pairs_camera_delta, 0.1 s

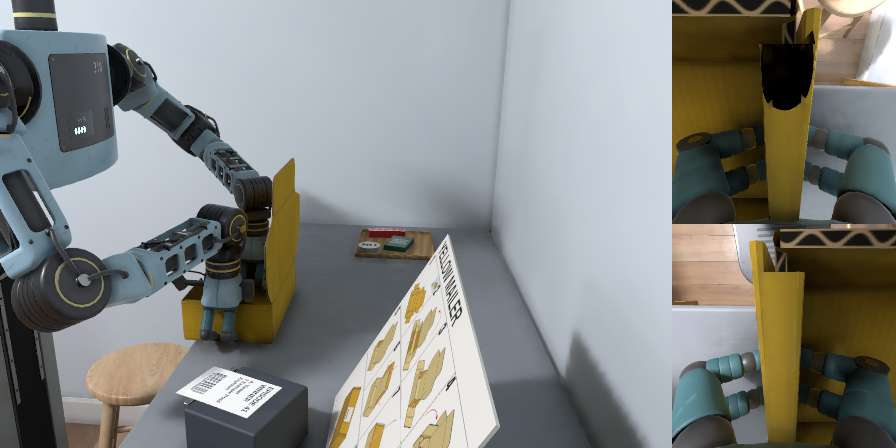R -198 213 1055, -2 96 28, 9 -28 96, 4, tips 19 -10 107, 19 9 106, -19 9 106, -19 -10 106. L -173 147 1284, -2 96 28, 10 -28 96, 5, tips 19 11 106, 19 -10 106, -19 -10 106, -19 11 106. Base. Camera 501, 0 -96 -28

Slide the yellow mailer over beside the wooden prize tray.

R: position x=+0 y=+0 z=+0 rotation rx=+0.0 ry=-0.2 rz=+0.1 grip=-4 thumb thumb_x=+0 thumb_y=+6 thumb_z=-4 index index_x=+0 index_y=-10 index_z=-9 middle middle_x=+0 middle_y=-11 middle_z=-10 ring ring_x=+0 ring_y=+12 ring_z=-9 | L: position x=-1 y=+13 z=+3 rotation rx=+0.1 ry=-0.3 rz=+0.7 grip=-5 thumb thumb_x=+0 thumb_y=-3 thumb_z=-1 index index_x=+0 index_y=+1 index_z=-1 middle middle_x=+0 middle_y=+3 middle_z=-2 ring ring_x=+0 ring_y=-2 ring_z=+0 | base forward=+0 left=+0 turn_left=+0.0
